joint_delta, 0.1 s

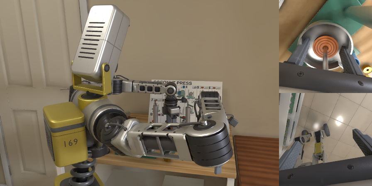R joints 132 69 -122 128 -74 88 -121, 330 -270 214, 0 0 -100, -7 -100 0, 110. L joints 80 43 -85 78 83 -86 -156, 528 262 87, 1 -1 -100, -18 -98 1, 64. Torso joints 460. Base. Camera -223 -931 720, 41 86 -30, 90 -44 -3

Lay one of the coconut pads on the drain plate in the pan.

L505501502502503493501500 B500500500
